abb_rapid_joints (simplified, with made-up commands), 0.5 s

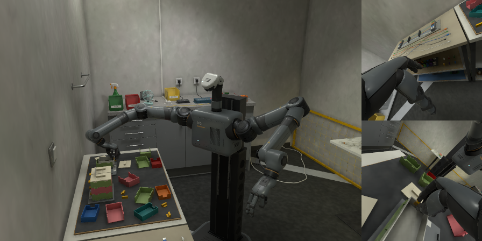R joints 68 82 -89 62 125 -111 -157, 413 -565 899, -9 5 -99, -84 53 10, 2, tips 16 38 124, 24 57 124, 6 55 124, -14 43 56. L joints 51 136 -74 134 101 -23 10, 421 467 975, 0 0 -100, -100 9 0, 96, tips 17 13 122, 29 -106 123, 6 -107 125, -13 -40 67. Torso joints 622. Base. Camera 1412 898 1681, -72 -63 -29, -65 76 -1
T_ROB_R: MoveAbsJ [67.8,82.4,-88.6,61.6,124.9,-111.1,-157.4], v10, fine, tool0;
T_ROB_R: g_MoveTo 2.2;
T_ROB_R: Set_thumb [16.5,37.5,123.6];
T_ROB_R: Set_index [24.4,57.0,124.2];
T_ROB_R: Set_middle [5.6,55.4,124.2];
T_ROB_R: Set_ring [-13.6,43.1,56.0];
T_ROB_L: MoveAbsJ [50.6,135.6,-73.6,134.1,101.3,-23.2,10.2], v10, fine, tool0;
T_ROB_L: g_MoveTo 96.0;
T_ROB_L: Set_thumb [16.9,13.0,121.8];
T_ROB_L: Set_index [29.1,-106.0,123.5];
T_ROB_L: Set_middle [5.6,-106.9,124.6];
T_ROB_L: Set_ring [-13.1,-39.9,66.7];
Set_torso [621.9];
Set_base [0.0,0.0,0.0];

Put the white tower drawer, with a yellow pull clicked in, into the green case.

T_ROB_R: MoveAbsJ [66.6,76.1,-88.2,51.3,124.1,-114.6,-161.5], v100, fine, tool0;
T_ROB_R: g_MoveTo 0.0;
T_ROB_R: Set_thumb [21.5,68.7,108.5];
T_ROB_R: Set_index [22.4,38.3,115.3];
T_ROB_R: Set_middle [5.6,41.3,116.9];
T_ROB_R: Set_ring [-13.4,43.2,56.0];
T_ROB_L: Set_thumb [16.9,12.7,122.0];
T_ROB_L: Set_ring [-13.0,-39.9,66.6];
